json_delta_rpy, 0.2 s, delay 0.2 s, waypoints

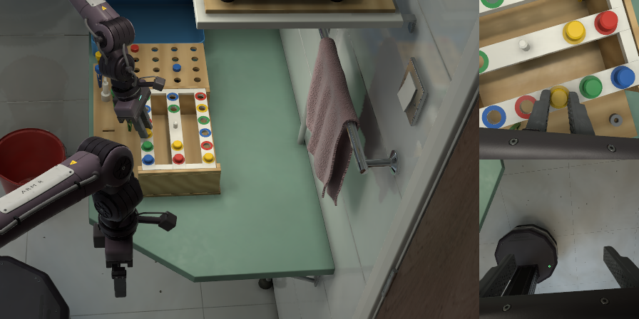R 421 -309 1061, 0 0 -100, 0 -100 0, 110. L 480 224 853, 32 -12 -94, -35 -94 0, 21. Base. Camera 446 -1114 2317, 14 64 -76, 99 -10 9

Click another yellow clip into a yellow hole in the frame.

{"right": {"position": {"x": -2.3, "y": 0.2, "z": 1.5}, "rotation": {"roll": 0.1, "pitch": 0.1, "yaw": 0.0}}, "left": {"position": {"x": -1.2, "y": 0.6, "z": -0.7}, "rotation": {"roll": -0.1, "pitch": -0.2, "yaw": 0.0}, "grip": 0.34}, "base": {"forward": 0.0, "left": 0.2, "turn_left": 0.0}}
